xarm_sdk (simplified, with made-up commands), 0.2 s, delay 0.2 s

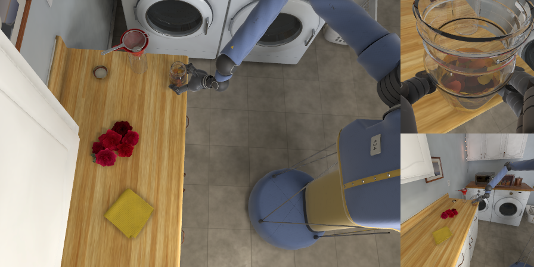R 814 -490 63, 70 -36 -62, -47 -88 -2, 76, tips 0 -49 176, 15 47 178, -15 51 178. Camera 795 265 1476, -6 -32 -94, -100 -2 8
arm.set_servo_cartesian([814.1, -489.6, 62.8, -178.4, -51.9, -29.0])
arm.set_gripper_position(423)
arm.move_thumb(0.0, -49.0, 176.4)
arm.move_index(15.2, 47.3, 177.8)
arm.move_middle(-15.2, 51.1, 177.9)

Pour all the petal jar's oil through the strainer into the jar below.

arm.set_servo_cartesian([814.9, -489.6, 79.7, -178.3, -51.9, -29.1])
arm.set_gripper_position(342)
arm.move_thumb(0.0, -27.1, 172.6)
arm.move_index(15.2, 28.0, 174.9)
arm.move_middle(-15.2, 31.8, 175.8)
